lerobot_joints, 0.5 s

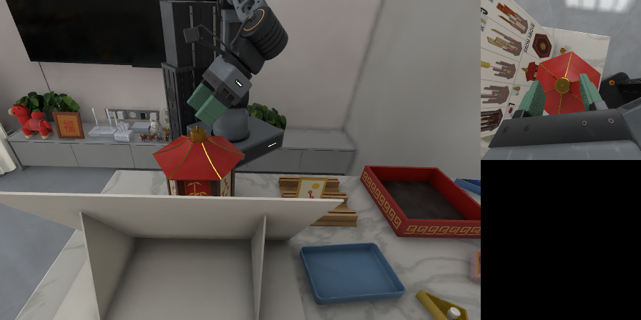R joints 31 1 107 -46 69 -86, 338 -311 261, -22 -65 -73, -95 32 0, 60. Torso joints 352. Base. Camera 744 -574 462, -61 56 -56, 66 75 4
{"j1.pos": 30.7, "j2.pos": 0.7, "j3.pos": 107.4, "j4.pos": -45.9, "j5.pos": 68.9, "j6.pos": -85.8, "grip.pos": 64, "t1.pos": 352.0, "forward.pos": 0.0, "left.pos": 0.0, "turn_left.pos": 0.0}

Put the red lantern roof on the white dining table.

{"j1.pos": 32.8, "j2.pos": 3.3, "j3.pos": 111.4, "j4.pos": -48.8, "j5.pos": 62.8, "j6.pos": -81.7, "grip.pos": 21, "t1.pos": 352.0, "forward.pos": 0.1, "left.pos": 0.0, "turn_left.pos": 0.0}
